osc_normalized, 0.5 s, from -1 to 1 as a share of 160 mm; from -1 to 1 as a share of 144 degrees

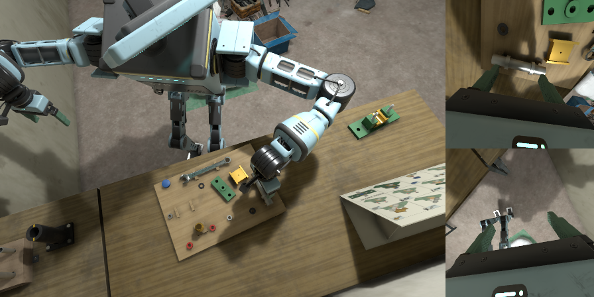R 354 -356 246, 0 0 -100, 0 -100 0, 110. L 430 386 84, 0 1 -100, -82 -57 -1, 83. Base. Camera 705 358 973, -40 -14 -91, -16 98 -8

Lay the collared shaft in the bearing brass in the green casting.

[0.000, 0.000, 0.000, 0.000, 0.000, 0.000, -1.00, 0.015, -0.016, -0.059, -0.001, -0.001, -0.008, -0.50, 0.000, 0.000, 0.000]
